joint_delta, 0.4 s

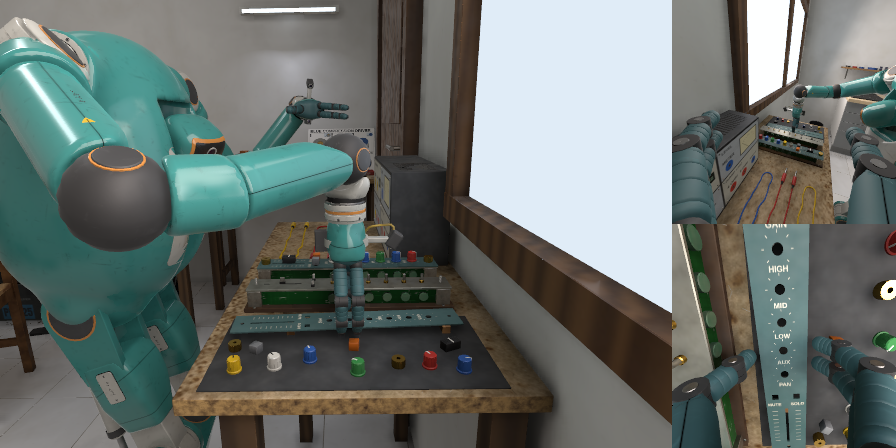R joints 49 52 -45 103 -115 95 -42, 433 -238 27, 1 -2 -100, 6 -100 2, 58, tips 0 -38 145, 12 37 147, -12 37 147. L joints 19 38 37 111 -60 91 -128, 368 293 339, 29 -96 -7, -96 -29 4, 126, tips 0 75 145, 12 -74 147, -12 -74 147. Torso joints 486. Base. Camera 425 -809 314, -1 97 -25, 100 1 -2

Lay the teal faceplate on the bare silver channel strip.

R495497495494493491497499t500500500i500500499m500500499
